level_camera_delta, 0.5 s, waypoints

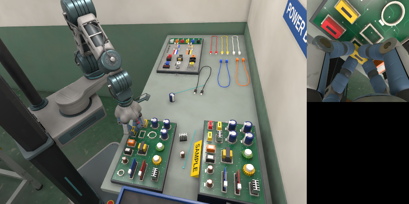R -170 666 558, 0 100 -1, -25 -1 -97, 23, tips 0 -19 157, 13 0 155, 0 23 158, -13 0 154. Base. Camera 1531, -8 68 73, 99 12 0

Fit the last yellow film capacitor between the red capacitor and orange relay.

R502506500496500501486t500538471i458501460m500446446r541501461 B500500500
